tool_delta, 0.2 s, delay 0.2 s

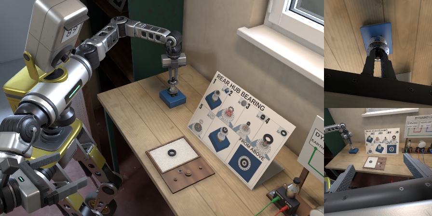R -223 578 452, 69 26 67, 71 -10 -70, 110. L 53 872 1249, 1 100 0, 99 -1 14, 15. Base. Camera 1019, 0 65 76, 100 0 0

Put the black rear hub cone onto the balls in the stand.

R500500500 L499500503500500600497 B500500500
